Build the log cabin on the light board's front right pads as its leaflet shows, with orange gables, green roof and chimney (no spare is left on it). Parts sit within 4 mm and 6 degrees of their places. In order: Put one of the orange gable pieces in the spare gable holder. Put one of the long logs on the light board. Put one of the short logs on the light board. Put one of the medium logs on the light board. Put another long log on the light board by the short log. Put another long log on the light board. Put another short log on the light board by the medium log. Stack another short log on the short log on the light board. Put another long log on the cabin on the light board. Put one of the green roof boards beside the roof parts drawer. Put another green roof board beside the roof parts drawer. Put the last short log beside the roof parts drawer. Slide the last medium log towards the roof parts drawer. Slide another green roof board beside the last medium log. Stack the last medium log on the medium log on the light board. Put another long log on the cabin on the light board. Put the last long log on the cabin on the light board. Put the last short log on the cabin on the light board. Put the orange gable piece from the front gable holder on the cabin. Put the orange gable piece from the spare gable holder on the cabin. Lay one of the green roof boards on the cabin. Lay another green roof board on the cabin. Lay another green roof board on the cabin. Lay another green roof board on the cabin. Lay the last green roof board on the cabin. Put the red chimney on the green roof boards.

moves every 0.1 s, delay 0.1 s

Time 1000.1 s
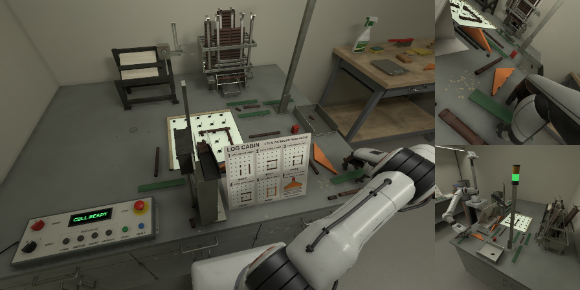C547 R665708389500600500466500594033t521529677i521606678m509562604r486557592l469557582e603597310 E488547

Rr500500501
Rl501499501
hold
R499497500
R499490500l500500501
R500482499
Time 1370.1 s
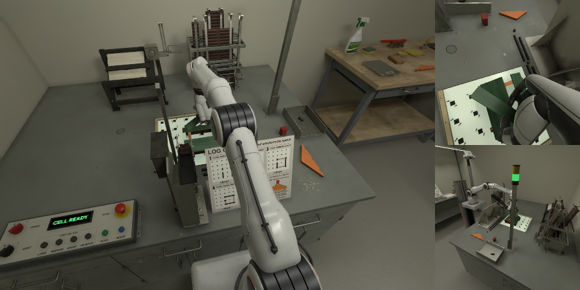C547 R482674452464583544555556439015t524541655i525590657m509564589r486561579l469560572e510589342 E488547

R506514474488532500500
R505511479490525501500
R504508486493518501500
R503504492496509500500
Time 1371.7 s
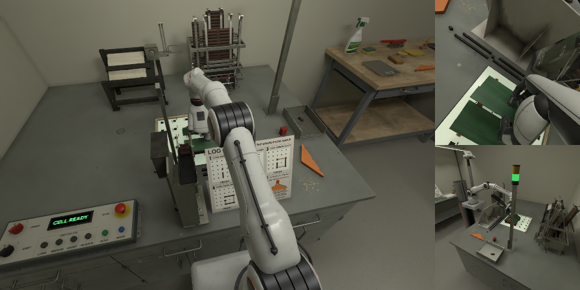C547 R484683441491586550516550415015t524541655i525590657m509564589r486561579l469560572e509586341 E488547

R501510499
R501510499
R501507499
R501503499
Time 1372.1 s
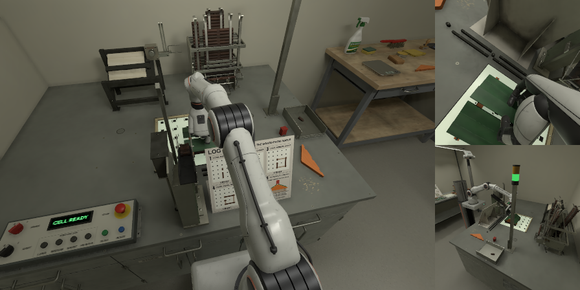C547 R484688441491586550515551415015t524541655i525590657m509564589r486561579l469560572e509588341 E488547

hold
hold
Rt501505498i500496499
Rt500502499i500499499
Rt500499500i500501500
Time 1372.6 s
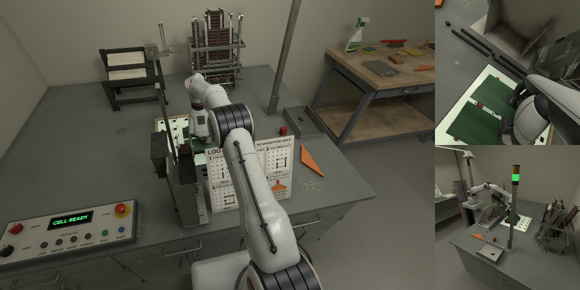C547 R484688441491586550515551415015t524541655i525590657m509564589r486561579l469560572e509588341 E488547

Rt500499500
Rt500498500i500502500
Rt500497500i500503500
Rt499494500i499507500m500499502r500499502l500499502
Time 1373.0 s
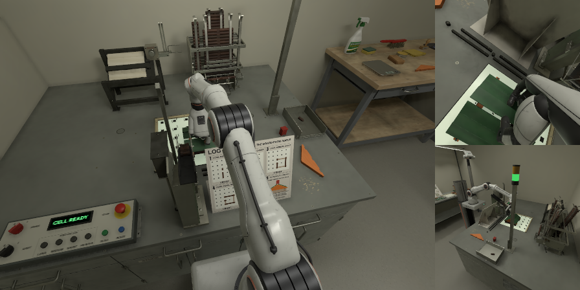C547 R484688441491586550515551415017t524539655i524592657m509564589r486561579l469560572e509588341 E488547

Ri499507500m500499508r500496504
Rm500499508r500497509l501497507
Rm500500509r500499506l502496506
Rm500500508r500500504l501498507
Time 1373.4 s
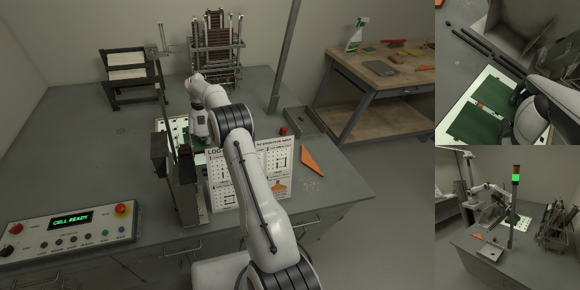C547 R484688441491586550515551415026t523534655i524599657m509562598r486557587l469556578e509588341 E488547

Rm500499507r500500503l501499506
Rl500501504
Rr500500503l500500503
Rm499500501r500500503
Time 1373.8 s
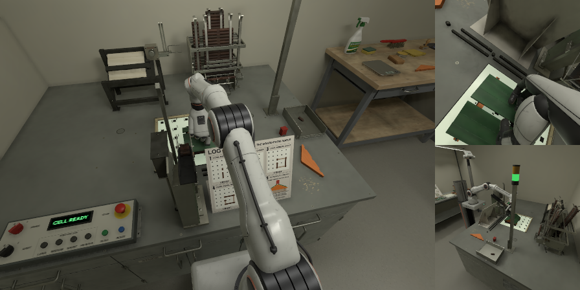C547 R484688441491586550515551415026t523533655i524599657m509561605r486557590l469556584e509588341 E488547

Rr500500503
Rr500500503
R501493499l501500500
R501489499
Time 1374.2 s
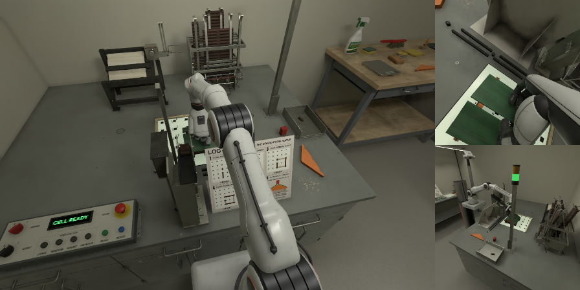C547 R484688441491586550515550415026t523533655i524599657m508561605r486557593l469556585e509588341 E488547

R501491499
hold
hold
hold
R501490499t500502500i500499500
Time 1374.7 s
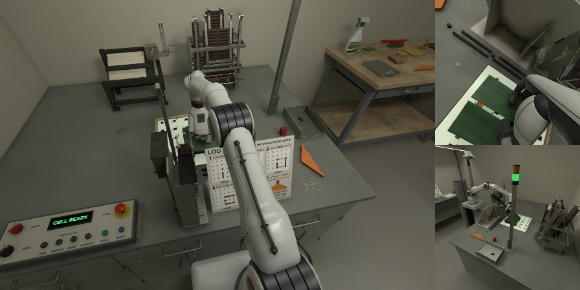C547 R484685441491586550515551415026t523533655i524600657m508561605r486557594l470556585e509587341 E488547

R503483500500498500500t500504499i500497499m500500499r500500499l500500499
R511484502500492499500t500502500i500498500m501500500r499500500l500499500
R521492504501484498500t500503499i500498499r500500499l500500499
R531498507501475497500t500499500i500500501r500500501l500500501
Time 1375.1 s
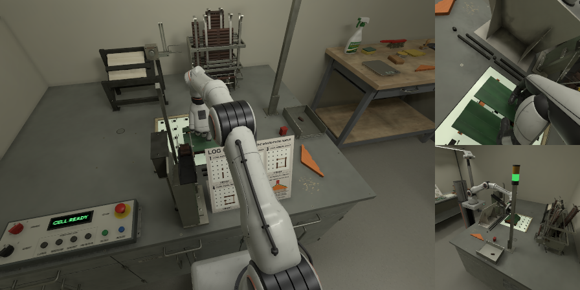C547 R487680442488586549523551417022t523536654i524597656m509561605r486557593l470555584e511583340 E488547

R538500509501469496500i500500501
R543503509500466495500i500500501
R544504509500466495500i500500499
R544505510501466496500i500500499
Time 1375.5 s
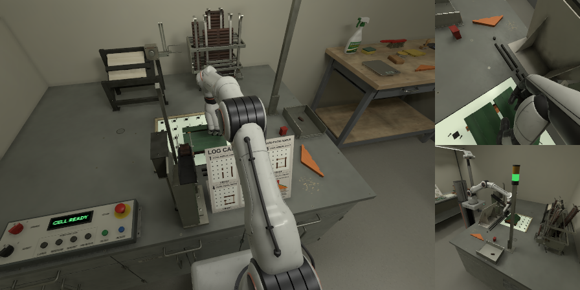C547 R503681445471587540562549438023t523535654i524597657m509561605r486557594l469556585e518580340 E488547

R545505512501465496500
R545505514502465495500
R544506514502466495500
R543506513503466495500t500501500
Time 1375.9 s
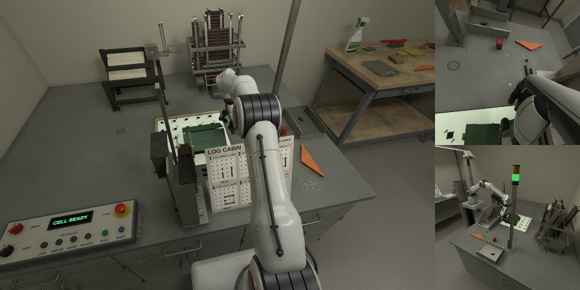C547 R519684449460589524585545475023t523535654i524597656m509561605r486557594l469556585e525579340 E488547

R542506512503466495500
R542506511503466494500
R541506511504466494500
R540506510505467494500
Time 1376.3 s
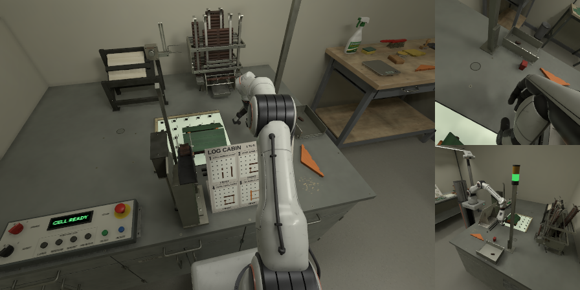C547 R540687454460592502588538530022t523536654i524597656m509561605r486557594l469556585e536581341 E488547

R540506510505467494500
R540506510505467493500
R540506509506467493500
R538506507507468492500
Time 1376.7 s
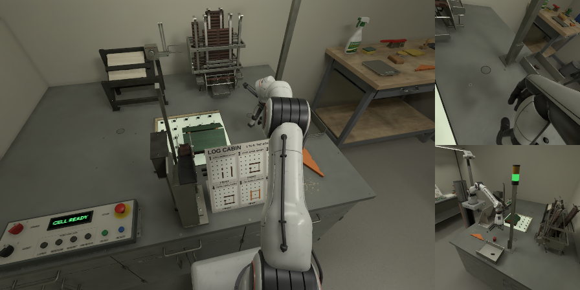C547 R556690458470595489568529568022t523536654i524597656m509561605r486557594l469556585e543584342 E488547

R536505507507470492500
R534506506507471492500
R534506505507473492500
R533505504507474491500
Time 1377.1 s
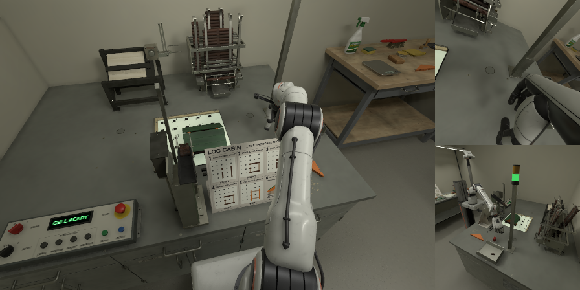C547 R573694461489598487530516594022t523536654i524597656m509561605r486557594l469556585e552588343 E488547

R531506503507475491500
R530507502507476491500
R530508502508476491500
R528509503508478491500
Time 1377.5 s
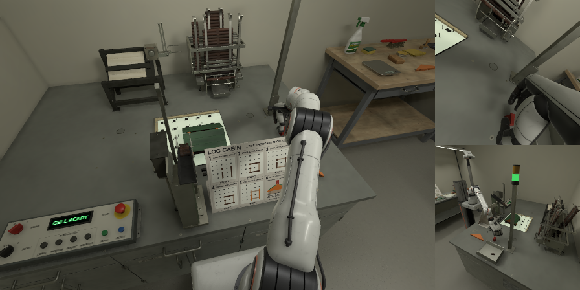C547 R588697463508600494493506600022t523536654i524597656m509561605r486557594l469556585e559592342 E488547

R522509503506483493500
R515506502505488495500
R507502500503494498500
hold
